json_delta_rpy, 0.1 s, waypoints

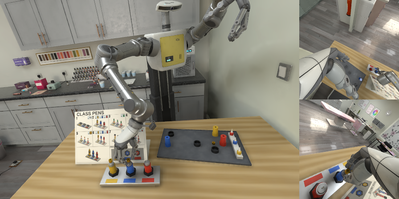R 596 -612 103, 2 -3 -100, 1 -100 3, 23, tips 15 31 135, 26 70 136, 7 71 135, -11 44 66. L 693 -204 585, -42 -54 -73, -79 -17 59, 104, tips 9 10 133, 25 -112 135, 6 -113 135, -11 -113 131. Base. Camera 1109 -708 593, -83 38 -40, 46 88 -12

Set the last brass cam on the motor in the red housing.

{"right": {"position": {"x": 0.6, "y": 0.3, "z": -0.4}, "rotation": {"roll": -0.1, "pitch": -0.1, "yaw": 0.4}, "grip": 0.33, "thumb": {"thumb_x": -0.5, "thumb_y": -6.0, "thumb_z": -0.1}, "index": {"index_x": 0.0, "index_y": 6.0, "index_z": 0.0}, "middle": {"middle_x": 0.0, "middle_y": 5.9, "middle_z": 0.0}, "ring": {"ring_x": 0.0, "ring_y": -0.6, "ring_z": 5.4}}, "left": {"position": {"x": -0.3, "y": -0.1, "z": -0.2}, "rotation": {"roll": 0.2, "pitch": -0.2, "yaw": -0.6}}}
